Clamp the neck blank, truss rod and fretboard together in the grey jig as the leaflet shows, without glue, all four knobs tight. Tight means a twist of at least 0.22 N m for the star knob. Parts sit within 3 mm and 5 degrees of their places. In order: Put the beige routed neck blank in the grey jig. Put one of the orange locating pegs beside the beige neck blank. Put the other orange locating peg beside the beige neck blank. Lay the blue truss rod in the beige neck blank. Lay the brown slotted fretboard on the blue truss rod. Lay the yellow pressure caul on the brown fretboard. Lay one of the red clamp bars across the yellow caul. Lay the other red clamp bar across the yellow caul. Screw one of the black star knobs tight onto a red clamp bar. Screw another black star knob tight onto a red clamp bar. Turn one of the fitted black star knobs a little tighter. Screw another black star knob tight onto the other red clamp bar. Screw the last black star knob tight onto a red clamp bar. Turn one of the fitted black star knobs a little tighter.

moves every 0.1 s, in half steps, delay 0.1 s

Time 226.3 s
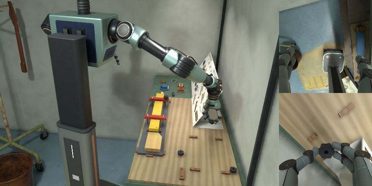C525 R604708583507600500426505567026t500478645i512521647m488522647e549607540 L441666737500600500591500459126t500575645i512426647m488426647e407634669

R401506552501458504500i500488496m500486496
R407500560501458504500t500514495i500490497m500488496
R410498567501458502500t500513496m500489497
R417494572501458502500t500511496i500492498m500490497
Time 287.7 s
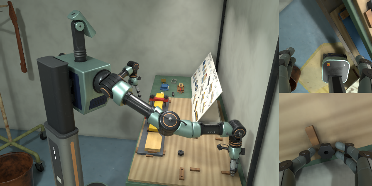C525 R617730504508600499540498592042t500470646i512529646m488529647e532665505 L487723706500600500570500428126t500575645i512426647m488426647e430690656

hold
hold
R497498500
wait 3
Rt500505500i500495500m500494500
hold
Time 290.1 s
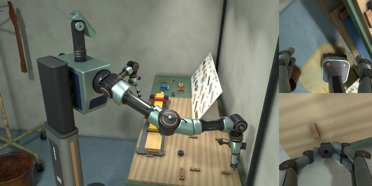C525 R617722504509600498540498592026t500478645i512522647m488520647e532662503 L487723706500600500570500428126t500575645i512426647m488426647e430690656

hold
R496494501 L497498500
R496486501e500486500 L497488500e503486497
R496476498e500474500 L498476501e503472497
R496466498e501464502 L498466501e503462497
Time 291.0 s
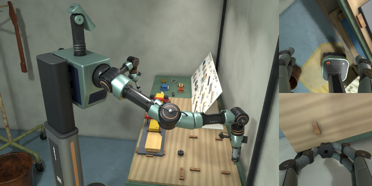C525 R617710504509600498540498592026t500478645i512522647m488520647e532650502 L487712706500600500570500428126t500575645i512426647m488426647e431679657

R497458500e501458502 L497458500e504456499
R497458500e501458502 L498460501e503456497
R496460501e501458502 L498462501e503458497
R496460501e501458502 L496462501e503456497
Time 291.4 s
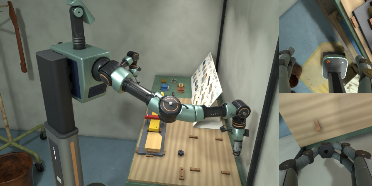C525 R617702504509600499540498592026t500478645i512522647m488520647e532641502 L487703706500600500570500428126t500575645i512426647m488426647e431670657

R496458501e501456502 L496460501e503456497
R494460499e501458502 L497462500e503456497
R496458501e501458502 L498460501e503456497
R497456500e501458502 L497460500e503456497
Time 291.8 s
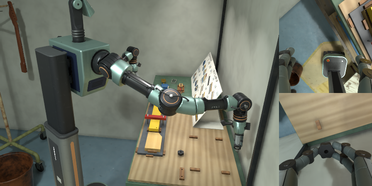C525 R617693504509600498540498592026t500478645i512522647m488520647e532632502 L487694706500600500570500428126t500575645i512426647m488426647e431661657

R497456500e501456502 L497458500e503456497
R494458499e501458502 L497460500e503456497
R496460501e501458502 L497460500e503456497
R496458501e503458503 L497460500e503456497
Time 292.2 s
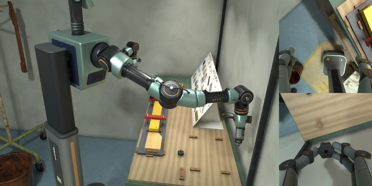C525 R617685504509600499540498592026t500478645i512522647m488520647e532625502 L487686706500600500570500428126t500575645i512426647m488426647e431654657

R496456501e503456503 L497460500e503456497
R496456501e501456502 L498460501e503456497
R496458501e501458502 L498460501e503456497
R494466499e501462504 L496466501e503458497
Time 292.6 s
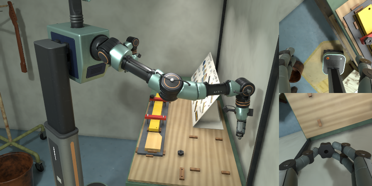C525 R617675504509600499540498592026t500478645i512522647m488520647e532614502 L487676706500600500570500428126t500575645i512426647m488426647e431643657

R494476499e502468506 L496476501e499464496
R497486500e502480506 L497488500e502478496
Rt500515495i500486495m500488496
hold
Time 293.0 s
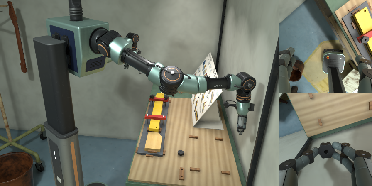C525 R617671504509600499540498592026t500478645i512522647m488520647e532610502 L487671706500600500570500428126t500575645i512426647m488426647e430638657

R496498501
hold
hold
R483502517499488498500
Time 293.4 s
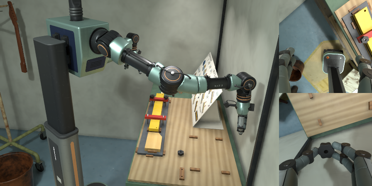C525 R617671504508600499540498592026t500478645i512522646m488520647e532610502 L487672706500600500570500428126t500575645i512426647m488426647e430639657

R469510535498476501500
R450518556497460503500
R441522571497450503500
R432526581498444504500
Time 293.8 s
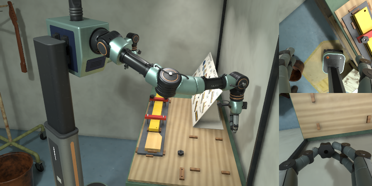C525 R610673512508600498519500598026t500478645i512522646m488520647e528610497 L487672706500600500570500428126t500575645i512426647m488426647e430639657

R431528584498444504500
R433528585498442504500
R434528584498442504500
R434526584499442506500
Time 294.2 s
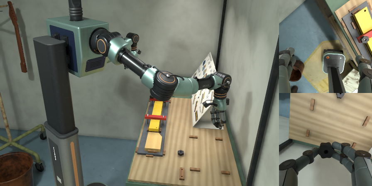C525 R595680532506600499473503596026t500478645i512522646m488520647e523613492 L487671706500600500570500428126t500575645i512426647m488426647e430639657

R434526584499442506500
R436526583498444504500
R433528585498442504500
R433528585500442503500
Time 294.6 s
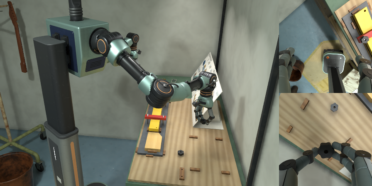C525 R581686550503600500435502576026t500478645i512522646m488520647e519626499 L487671706500600500570500428126t500575645i512426647m488426647e430639656

R436526583500444503500
R434526584501442504500
R434526584501444504500
R433528585500442503500
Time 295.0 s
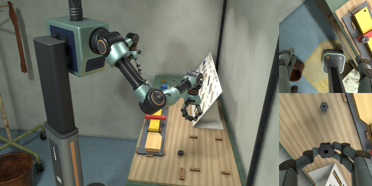C525 R569690565501600501412500548026t500478645i512521646m488520647e514638507 L487671706500600500570500428126t500575645i512426647m488426647e430639656

R433528582501442502500
R434526584501442502500
R434528584501442502500
R434528584501442502500
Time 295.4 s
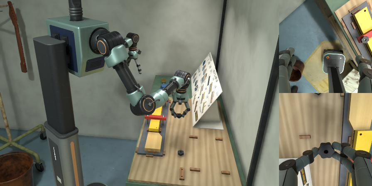C525 R556696583499600501400499508026t500478645i512521646m488520647e503651524 L487671706500600500570500428126t500575645i512426647m488426647e430639656

R437530582501444502500
R439530580503444503500
R440530579503446503500
R453526566503456500500
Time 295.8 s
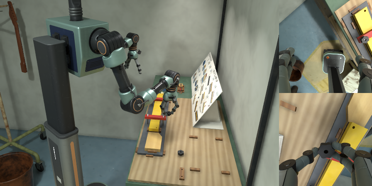C525 R541703602496600501407497462026t500478645i512521646m488520647e487658547 L487671706500600500570500428126t500575645i512426647m488426647e430639656

R466520548503468500500
R482510522500484500500
R492504506500494500500
hold
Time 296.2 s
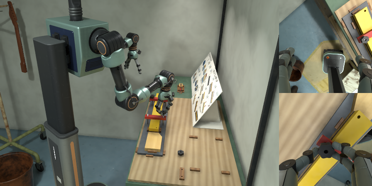C525 R537706608495600501414497449026t500478645i512521646m488520647e483659553 L487671706500600500570500428126t500575645i512426647m488426647e430639656

hold
hold
hold
R498504504
R501508504
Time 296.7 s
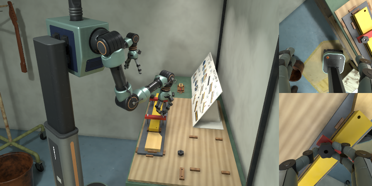C525 R537706608495600501414497449026t500478645i512521646m488520647e483659553 L487671706500600500570500428126t500575645i512426647m488426647e430639656

hold
R498502501
hold
hold
R497506500
